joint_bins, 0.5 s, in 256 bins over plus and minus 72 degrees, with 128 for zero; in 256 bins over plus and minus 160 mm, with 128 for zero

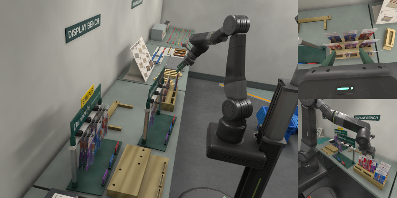R joints 53 29 81 35 54 -71, 426 -411 265, 57 1 -82, 1 -100 0, 75. Torso joints 524. Base. Camera 334 1250 880, 14 -87 -47, -97 -21 10

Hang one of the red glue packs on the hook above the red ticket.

114 107 155 124 115 142 170 128 128 128 128
